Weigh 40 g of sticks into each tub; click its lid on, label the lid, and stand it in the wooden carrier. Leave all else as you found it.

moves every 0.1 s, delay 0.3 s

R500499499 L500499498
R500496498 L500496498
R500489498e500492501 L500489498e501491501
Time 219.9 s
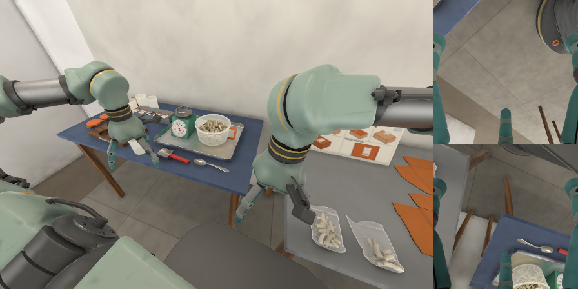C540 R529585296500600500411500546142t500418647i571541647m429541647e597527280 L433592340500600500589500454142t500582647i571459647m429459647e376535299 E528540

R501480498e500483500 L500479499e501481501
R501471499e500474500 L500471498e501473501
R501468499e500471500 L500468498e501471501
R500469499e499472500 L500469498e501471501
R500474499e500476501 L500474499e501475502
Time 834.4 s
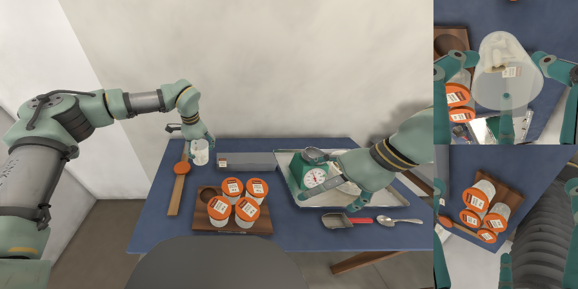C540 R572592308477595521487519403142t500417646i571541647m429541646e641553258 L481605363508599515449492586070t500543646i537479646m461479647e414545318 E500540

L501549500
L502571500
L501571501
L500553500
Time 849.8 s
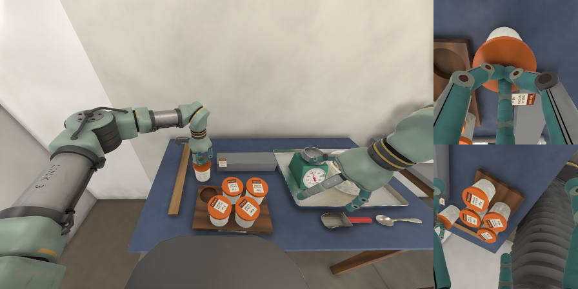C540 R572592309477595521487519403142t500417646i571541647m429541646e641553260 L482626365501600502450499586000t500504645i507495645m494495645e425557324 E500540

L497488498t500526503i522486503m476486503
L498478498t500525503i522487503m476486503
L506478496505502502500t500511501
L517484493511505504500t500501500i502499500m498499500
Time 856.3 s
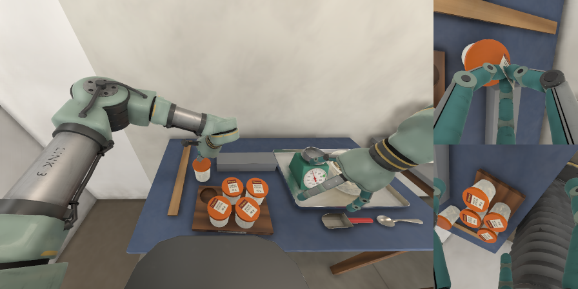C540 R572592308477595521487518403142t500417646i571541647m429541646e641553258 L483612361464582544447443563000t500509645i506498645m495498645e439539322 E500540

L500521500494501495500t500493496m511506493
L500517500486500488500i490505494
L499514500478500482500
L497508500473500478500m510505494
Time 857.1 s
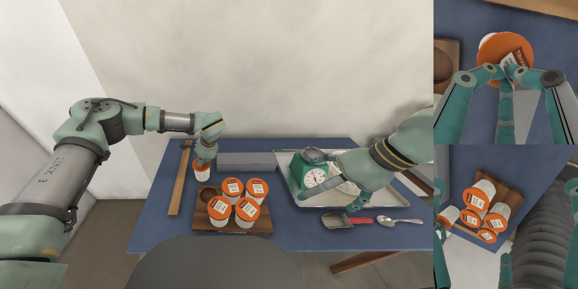C540 R572592308477595521487518403142t500417646i571541647m429541646e641553258 L484622361479595524439468573000t500510645i506498645m495498645e431550323 E500540

L497503502473500476500
L497507501479500482500
L498510500487501489500t500493497i489506493m512508492
L499509498494501495500t500493497i488507493m513509491
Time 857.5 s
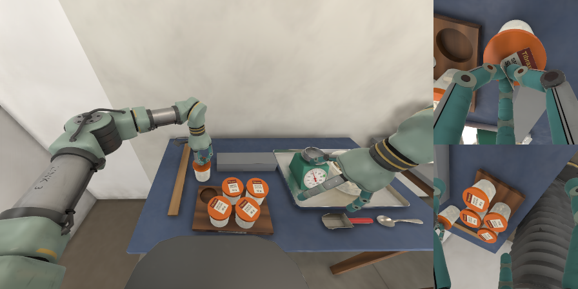C540 R572592308477595521487519403142t500417646i571541647m429541646e641553258 L484623361511599487437517575000t500509645i506497645m495497646e424558322 E500540

Li488508491m515510489
Li488509491
Li488508492m514510490
Li489508492m513510490
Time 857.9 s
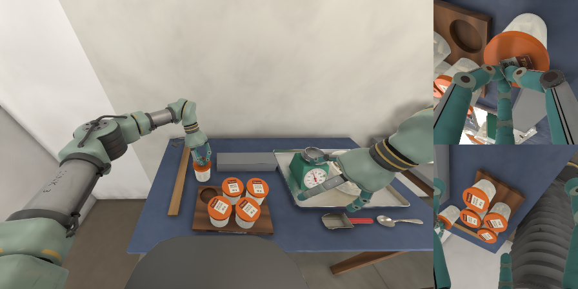C540 R572592308477595521487519403142t500417646i571541647m429541646e641553258 L484625362525593472441537572000t500507643i505495645m494494647e425563323 E500540

Lt500508505i506498500m497500498
Lt500513508i509496500m491497500
Lt500516509i510496500
Lt500519509i510497499m489500499
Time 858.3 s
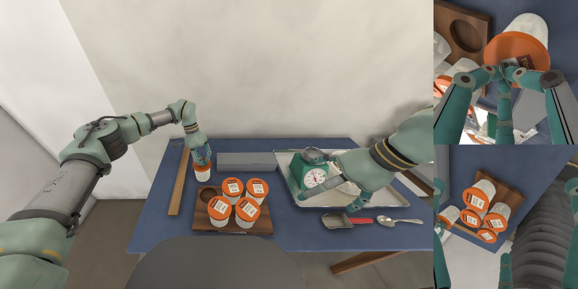C540 R572592308477595521487518403142t500417646i571541647m429541646e641553258 L484625362525593472441538571000t500506643i506495645m494495646e425564323 E500540

Lt500526510i512495501m487502499
Lt500530510i513493502m486504499
Lt500533509i514491502m486505498
Lt500530508i514491502m485505499
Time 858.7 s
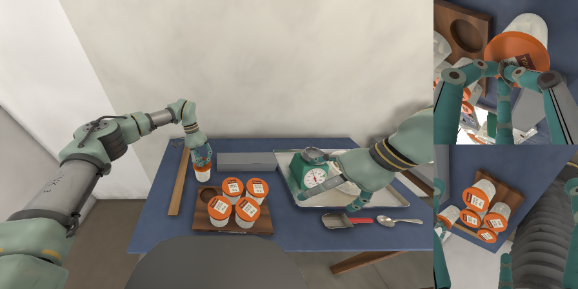C540 R572592308477595521487519403142t500417646i571541647m429541646e641553258 L484625362525593472441538572008t500506645i516491645m491492645e425564323 E500540

Lt500528507i514491501m484502500
Lt500526506i514492500m485495503
Lt500521504i510494499m487485504
Lt500517504m488483503
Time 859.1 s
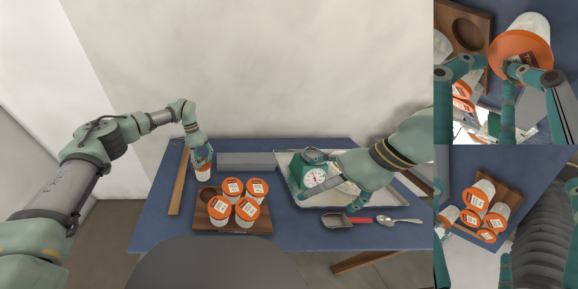C540 R572592309477595521487519403142t500417646i571541647m429541646e641553259 L484624362525592472441538571030t500512647i532482647m480497643e425564323 E500540

Lt500512504m488485501
Lt500508506m489489500
Lt500504507
Lt500500505
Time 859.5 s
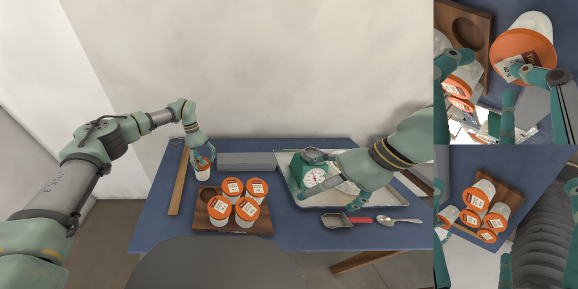C540 R572592309477595521487519403142t500417646i571541647m429541646e641553259 L484624362525592472441538571052t500514645i543475647m465483647e425564323 E500540

L500502495503500504500t500502505
L503494492507500507500t500506505
L505488491508500508500t500513505
L505486493t500516503
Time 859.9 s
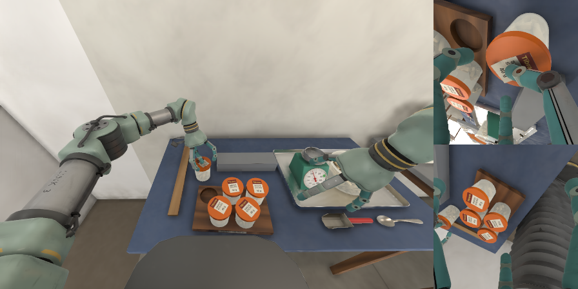C540 R572592308477595521487518403142t500417646i571541647m429541646e641553258 L484625362525593472441537571055t500506646i544475647m457475647e425563323 E500540

L506491493t500509498
L507498491t500499497
L506506491t500493497
L503512494t500493498
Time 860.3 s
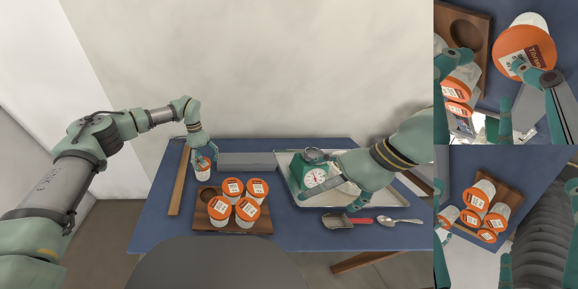C540 R572592308477595521487518403142t500417646i571541647m429541646e641553258 L485622360518596479438528574064t500519650i544475647m456475647e424560322 E500540

L500511498t500495499
L498507499
L498497500t500500501
L497488501t500503502
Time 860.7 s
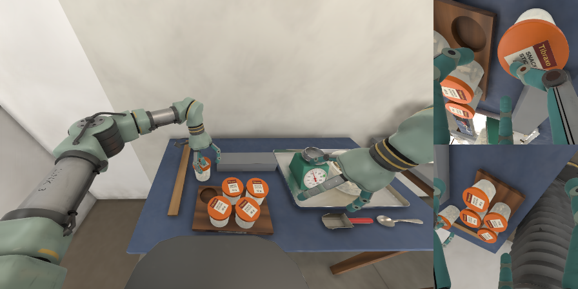C540 R572592308477595521487518403142t500417646i571541647m429541646e641553258 L487624358518596479439528574060t500513647i544475647m456475647e424561322 E500540

L489485510t500505503
L478489524t500502501
L477501525t500500499
L486511514
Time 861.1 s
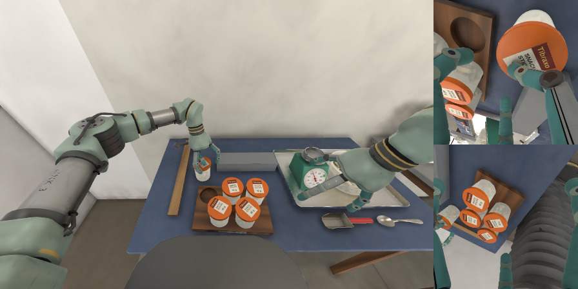C540 R572592308477595521487518403142t500417646i571541647m429541646e641553258 L487623359518596479438528574059t500512647i544475647m456475647e424561322 E500540

L497513501t500499499
L501509496
L501497497
L500488498t500502502
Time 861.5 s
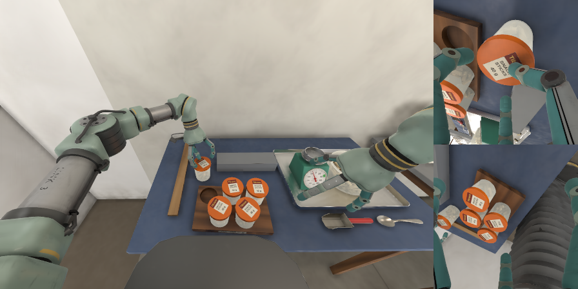C540 R572592308477595521487518403142t500417646i571541647m429541646e641553258 L481624365518596479438528574059t500512647i544475647m456475647e426560323 E500540

L500485498t500504503
L499488499t500501501
L499494498t500499499
hold
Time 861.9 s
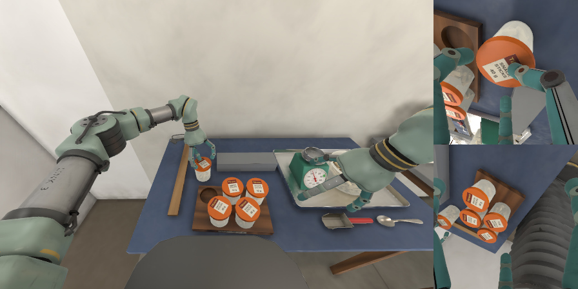C540 R572592308477595521487518403142t500417646i571541647m429541646e641553258 L481623365518596479438528574059t500512647i544475647m456475647e426560323 E500540

hold
L499498498501501501500t500502500i496502500m504502500
L500495497506504504500t500529500i491505500m509505500
L501492496511508508500t500536500i499501500m501501500
L502495495517512512500t500534500i508496500m492495500
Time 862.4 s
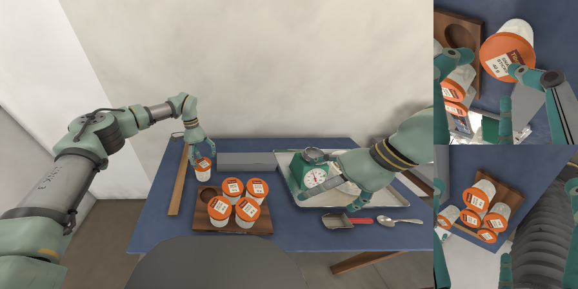C540 R572592308477595521487518403142t500417646i571541647m429541646e641553258 L481621365518596479438528574059t500511647i544475647m456475647e426559323 E500540

L502502494519514513500t500523499
L501505495514511510500
hold
hold
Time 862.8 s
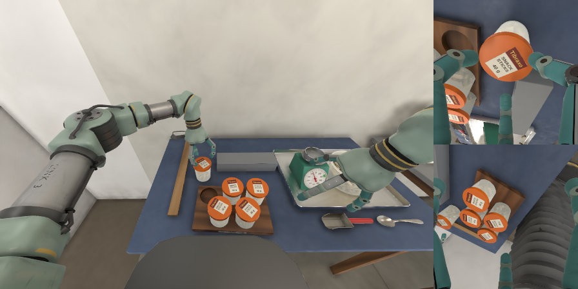C540 R572592308477595521487518403142t500417646i571541647m429541646e641553257 L482619364509599488443515580076t500544647i541476647m459476647e425555322 E500540

Lt500501500
hold
hold
hold
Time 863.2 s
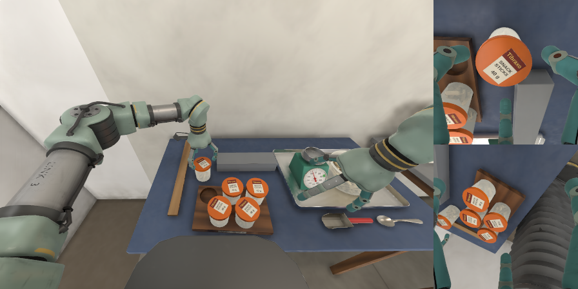C540 R572592308477595521487518403142t500417646i571541647m429541646e641553258 L482621364500600500450500587096t500556647i548472647m452472647e425553322 E500540

L499499498
L499499498501500500500
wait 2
L498499499500500500500
hold
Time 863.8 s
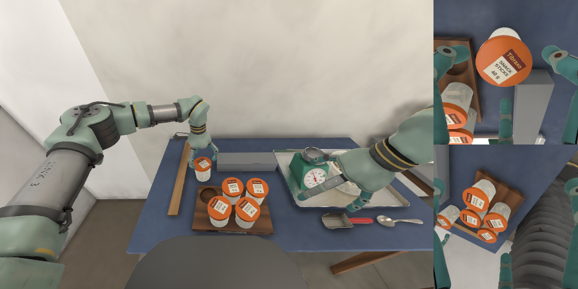C540 R572592308477595521487518403142t500417646i571541647m429541646e641553258 L482621364500600500450500587096t500556647i548472647m451472647e425553322 E500540

hold
L501513497
L503525496
L503525496499500499500
L501514498
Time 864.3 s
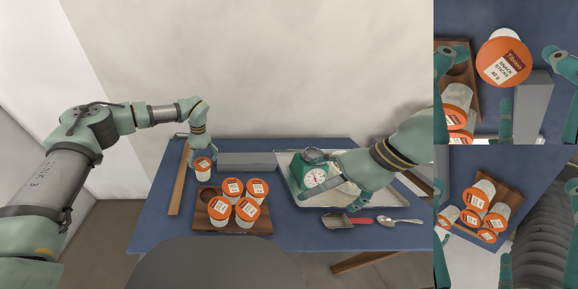C540 R572592308477595521487518403142t500417646i571541647m429541646e641553258 L481621364500600500450500587096t500556647i548472647m451472647e425553322 E500540

hold
hold
hold
Lt500496500i496502500m503502500
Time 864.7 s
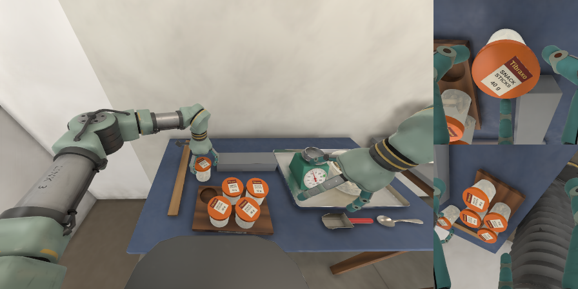C540 R572592308477595521487518403142t500417646i571541647m429541646e641553258 L482629363500600499450501587096t500556647i549472647m451472647e425558322 E500540

Lt500488500i490506500m510506500
Li490506500m510506500
Lt500490500i490506500m510506500
Lt500500499i498501500m502501500
Lt500495499i492504499m507504499
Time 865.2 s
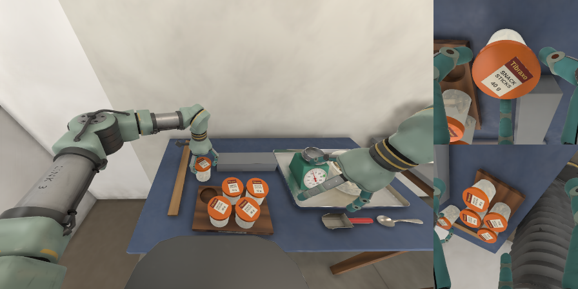C540 R572592308477595521487519403142t500417646i571541647m429541646e641553258 L482629363500600499450501587084t500549647i543475647m456475647e425558323 E500540

Lt500491499i487507498m513508498
Lt500489498i485508497m514508497
L499496499t500490499
L499483498
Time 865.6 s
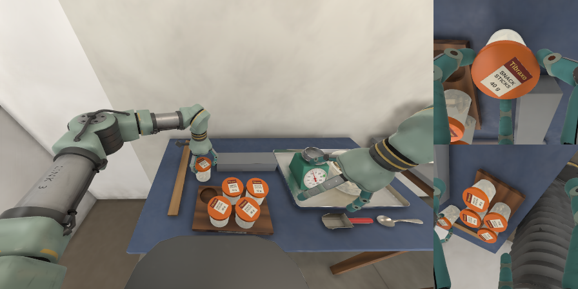C540 R572592308477595521487518403142t500417646i571541647m429541646e641553258 L482629363500600499450501587080t500548646i542476647m458476647e425558323 E500540

L500469496501501500500
L503461487501505500500
L506463475500511500500
L509474463500519500500
